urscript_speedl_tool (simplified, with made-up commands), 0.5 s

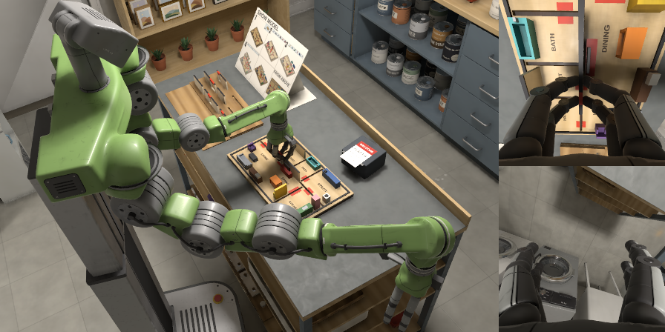R 271 1054 531, 0 100 0, 61 0 79, 126, tips 18 -74 147, 18 74 147, -18 74 147, -18 -74 147. L -3 1283 1242, 1 100 -1, -86 1 -51, 0, tips 18 6 146, 18 -10 146, -18 -9 146, -18 7 146. Base. Camera 1353, -7 73 68, 100 10 0

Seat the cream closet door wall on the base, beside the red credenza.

right: speedl(in_tool([0.000, 0.000, 0.000, 0.00, 0.00, 0.00]), a=5)
right: rq_move(0)
right: set_thumb([0.000, 0.000, 0.000])
right: set_index([0.000, 0.000, 0.000])
right: set_middle([0.000, 0.000, 0.000])
right: set_ring([0.000, 0.000, 0.000])
left: speedl(in_tool([-0.002, 0.001, -0.003, 0.00, 0.00, 0.00]), a=5)
left: rq_move(241)
left: set_thumb([0.000, 0.035, 0.015])
left: set_index([0.000, -0.045, 0.019])
left: set_middle([0.000, -0.043, 0.019])
left: set_ring([0.000, 0.039, 0.017])
set_base([0.000, 0.000, 0.000])
